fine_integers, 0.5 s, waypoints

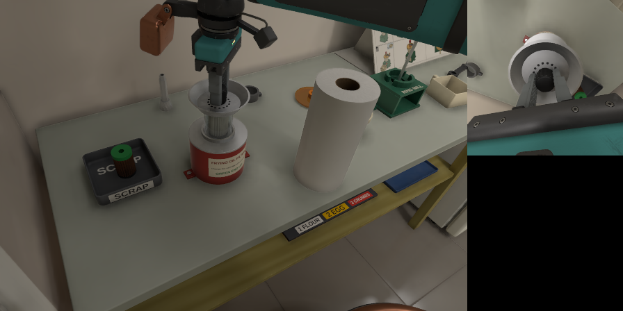R 486 465 195, 0 -1 -100, -92 38 0, 27. Camera -35 499 541, 71 -9 -70, -9 -100 5
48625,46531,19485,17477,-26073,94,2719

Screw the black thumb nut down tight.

48746,46542,19423,-1167,-31364,-39,16
